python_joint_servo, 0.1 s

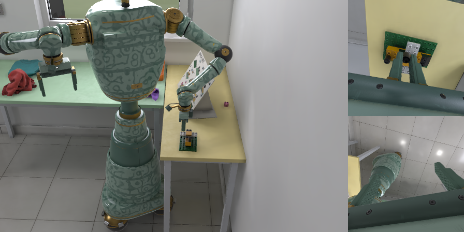R joints 112 77 -90 114 151 -133 87, 361 -391 527, 1 0 -100, 0 -100 0, 110. L joints 59 46 -113 112 65 -71 -15, 274 210 111, 0 0 -100, -88 48 0, 14. Torso joints 477. Base. Camera 1621 -495 1233, -74 36 -57, 42 91 2
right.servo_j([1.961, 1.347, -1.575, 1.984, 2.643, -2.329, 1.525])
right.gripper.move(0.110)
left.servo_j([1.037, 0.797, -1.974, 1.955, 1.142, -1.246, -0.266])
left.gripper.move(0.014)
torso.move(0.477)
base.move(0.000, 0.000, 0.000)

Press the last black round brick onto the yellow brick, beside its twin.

right.servo_j([1.961, 1.347, -1.575, 1.985, 2.644, -2.329, 1.526])
left.servo_j([1.054, 0.741, -1.949, 1.832, 1.208, -1.204, -0.361])
left.gripper.move(0.000)
